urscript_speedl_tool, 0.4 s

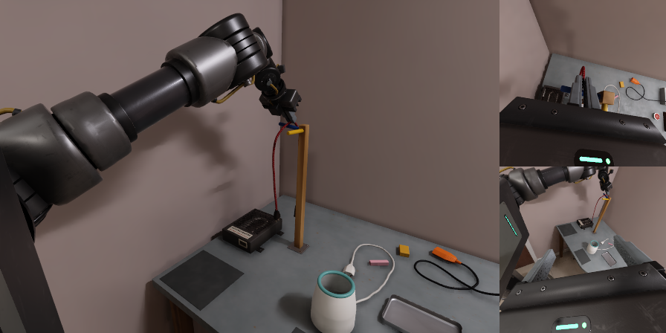R 119 20 47, -20 40 90, 83 -42 37, 110. L 128 186 912, 44 70 56, 78 1 -62, 5. Base. Camera 1427, -1 36 93, 100 2 0

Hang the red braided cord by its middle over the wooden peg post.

speedl(in_tool([0.000, 0.000, 0.000, 0.00, 0.00, 0.00]), a=5) # right
rq_move(0) # right
speedl(in_tool([0.000, 0.000, 0.000, 0.00, 0.00, 0.00]), a=5) # left
rq_move(173) # left
set_base([0.000, 0.000, 0.000])
